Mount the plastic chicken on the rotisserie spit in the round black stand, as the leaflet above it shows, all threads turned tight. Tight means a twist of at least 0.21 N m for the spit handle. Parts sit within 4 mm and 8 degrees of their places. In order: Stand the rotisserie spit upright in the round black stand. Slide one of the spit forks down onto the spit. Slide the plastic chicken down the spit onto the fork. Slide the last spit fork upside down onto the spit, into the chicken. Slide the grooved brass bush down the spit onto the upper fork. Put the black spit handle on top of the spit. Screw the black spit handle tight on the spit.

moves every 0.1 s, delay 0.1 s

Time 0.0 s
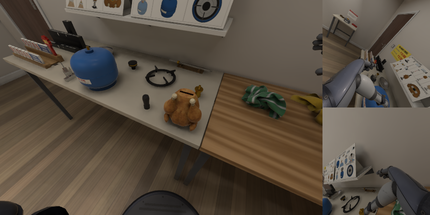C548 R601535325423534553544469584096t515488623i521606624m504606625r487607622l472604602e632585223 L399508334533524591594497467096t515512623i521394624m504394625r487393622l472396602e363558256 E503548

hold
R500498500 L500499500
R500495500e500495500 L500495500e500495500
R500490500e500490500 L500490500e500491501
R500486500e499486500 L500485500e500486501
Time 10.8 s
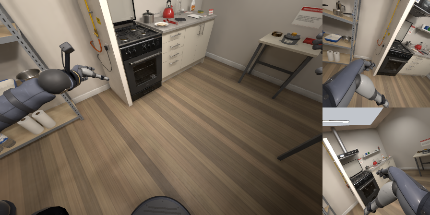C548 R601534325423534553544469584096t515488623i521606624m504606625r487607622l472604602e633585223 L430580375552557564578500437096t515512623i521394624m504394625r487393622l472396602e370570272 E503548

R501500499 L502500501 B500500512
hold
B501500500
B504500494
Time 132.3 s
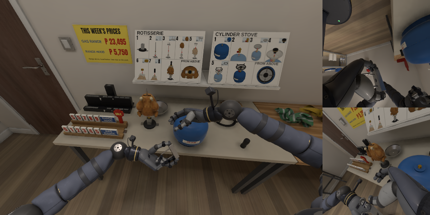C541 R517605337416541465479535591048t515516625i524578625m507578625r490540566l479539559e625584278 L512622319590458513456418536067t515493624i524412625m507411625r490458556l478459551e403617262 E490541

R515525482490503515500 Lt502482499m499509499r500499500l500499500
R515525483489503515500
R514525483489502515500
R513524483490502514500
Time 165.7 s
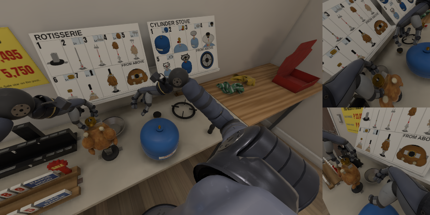C545 R476599346459582460430500571044t515517624i524576625m506576626r490540566l478539559e569612321 L431595328517598500491502400049t515486624i524422625m506421625r490459566l479461560e383575236 E460545

hold
hold
hold
hold
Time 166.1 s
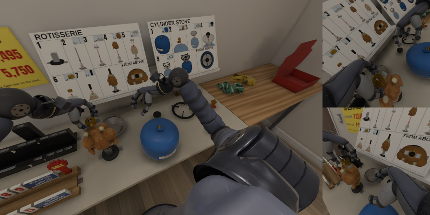C545 R476598346459582460430500571044t515517624i524576625m506576626r490540566l478539559e566614320 L431595328518598500491502400049t515486624i524422625m506421625r490459566l479461560e383575237 E460545

R511504502502500499500 L499490500t500502500i499497500m500498500
R523508505503500497500 L497481499
R535512507504500496500 L491477495502497499500
R543515508505500495500m500501500e529500479 L484479490503493497500i500499500e490491484
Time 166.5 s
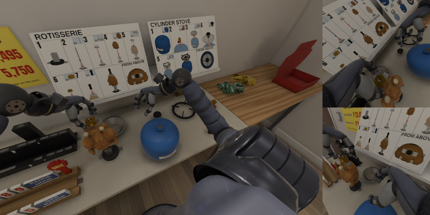C545 R483601347461584462430500571044t515517624i524576625m506576626r490540566l479539559e574613317 L430590327518598501491502400053t515487624i523419625m506419625r490459566l479461560e383572236 E460545

R546517508505500495500 L474483484505488495500
R546517508505500494500t500499500 L466489479506485494500
R546517508505500494500 L464495474506485494500
R546517509506499494500i500501500 L465496473506485494500
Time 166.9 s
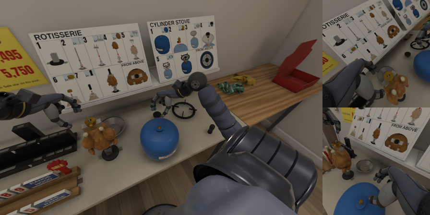C545 R503608351468589469430500572045t515517624i524576625m506577626r490540566l478539559e585614305 L418584321524596512510510401053t515487624i523419625m506419625r490459566l479461560e376572221 E460545

R547517509506499494500 L466497472505484494500
R548517509505500494500 L466498471505484494500
R547518509505500494500 L466499470506484494500
R546518509505500494500t500499500m500501500 L467499470506485493500
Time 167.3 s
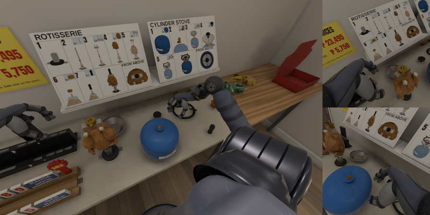C545 R524616355475594476430500571046t515517624i524577625m506577626r490540566l479539559e593613294 L403583309528592526534516407053t515487624i523419625m506419625r490459566l479461560e373575200 E460545

R546517509505500494500 L467499470506485493500
R547517509505500494500i500501500 L467499471505484494500e503492451
R547517510506500494500 L468499471505485494500
R547518510506500494500 L471499473505486495500
